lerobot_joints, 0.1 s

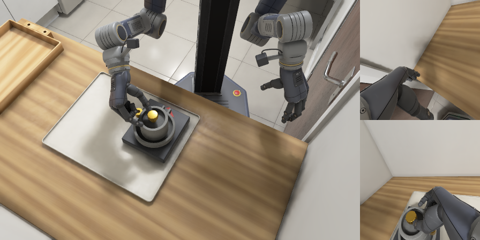R joints 43 18 -21 102 38 -71 29, 547 -263 125, 34 64 -68, 88 -47 0, 22, tips 11 19 124, 15 69 125, 7 43 75, -10 40 66, -22 39 59. L joints -39 36 31 101 -33 -108 28, 486 119 115, -15 -18 -97, -82 -52 22, 96, tips 15 11 123, 21 -104 125, 4 -104 126, -13 -105 122, -28 -103 103. Torso joints 643. Base. Camera 966 -158 834, -50 0 -87, -2 100 1
{"right_j1.pos": 42.5, "right_j2.pos": 18.5, "right_j3.pos": -20.7, "right_j4.pos": 102.4, "right_j5.pos": 37.8, "right_j6.pos": -70.9, "right_j7.pos": 28.8, "right_grip.pos": 23, "right_thumb_x.pos": 10.7, "right_thumb_y.pos": 19.2, "right_thumb_z.pos": 124.4, "right_index_x.pos": 15.2, "right_index_y.pos": 69.4, "right_index_z.pos": 125.5, "right_middle_x.pos": 6.6, "right_middle_y.pos": 43.3, "right_middle_z.pos": 74.7, "right_ring_x.pos": -10.0, "right_ring_y.pos": 40.2, "right_ring_z.pos": 65.7, "right_little_x.pos": -21.6, "right_little_y.pos": 38.6, "right_little_z.pos": 59.1, "left_j1.pos": -39.5, "left_j2.pos": 36.4, "left_j3.pos": 30.6, "left_j4.pos": 100.6, "left_j5.pos": -33.1, "left_j6.pos": -107.8, "left_j7.pos": 27.6, "left_grip.pos": 100, "left_thumb_x.pos": 15.1, "left_thumb_y.pos": 10.6, "left_thumb_z.pos": 123.2, "left_index_x.pos": 21.3, "left_index_y.pos": -103.9, "left_index_z.pos": 124.8, "left_middle_x.pos": 4.1, "left_middle_y.pos": -104.0, "left_middle_z.pos": 125.7, "left_ring_x.pos": -12.6, "left_ring_y.pos": -104.6, "left_ring_z.pos": 122.0, "left_little_x.pos": -28.2, "left_little_y.pos": -103.1, "left_little_z.pos": 102.9, "t1.pos": 642.6, "forward.pos": 0.0, "left.pos": 0.0, "turn_left.pos": 0.0}

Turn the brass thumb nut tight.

{"right_j1.pos": 39.7, "right_j2.pos": 17.1, "right_j3.pos": -22.6, "right_j4.pos": 103.6, "right_j5.pos": 37.5, "right_j6.pos": -70.5, "right_j7.pos": 29.2, "right_grip.pos": 18, "right_thumb_x.pos": 15.1, "right_thumb_y.pos": 23.5, "right_thumb_z.pos": 124.5, "right_index_x.pos": 15.1, "right_index_y.pos": 70.1, "right_index_z.pos": 125.7, "right_middle_x.pos": 6.6, "right_middle_y.pos": 44.1, "right_middle_z.pos": 74.8, "right_ring_x.pos": -10.0, "right_ring_y.pos": 40.2, "right_ring_z.pos": 65.6, "right_little_x.pos": -21.4, "right_little_y.pos": 38.6, "right_little_z.pos": 59.1, "left_j1.pos": -39.1, "left_j2.pos": 36.6, "left_j3.pos": 30.8, "left_j4.pos": 100.2, "left_j5.pos": -32.9, "left_j6.pos": -107.6, "left_j7.pos": 27.3, "left_grip.pos": 100, "left_thumb_x.pos": 15.0, "left_thumb_y.pos": 10.0, "left_thumb_z.pos": 124.1, "left_index_x.pos": 21.3, "left_index_y.pos": -103.8, "left_index_z.pos": 125.2, "left_middle_x.pos": 4.1, "left_middle_y.pos": -103.8, "left_middle_z.pos": 125.7, "left_ring_x.pos": -12.7, "left_ring_y.pos": -104.4, "left_ring_z.pos": 122.0, "left_little_x.pos": -28.2, "left_little_y.pos": -103.4, "left_little_z.pos": 103.2, "t1.pos": 642.3, "forward.pos": -0.4, "left.pos": -0.3, "turn_left.pos": 0.0}
